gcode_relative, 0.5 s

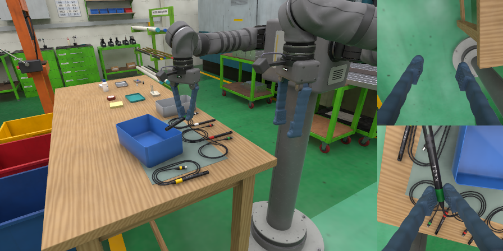R 621 16 173, 1 0 -100, 46 -89 0, 11. L 502 331 229, 0 0 -100, -36 -93 1, 55. Camera 956 670 487, -42 -80 -43, -87 49 -5

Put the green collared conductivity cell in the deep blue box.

T1 G91 G1 X28.5 Y-28.3 Z-1.5 A1.5 B-0.2 C-20.0 S0.0
T2 G91 G1 X16.2 Y-43.4 Z-14.7 A0.1 B0.3 C19.6 S50.2
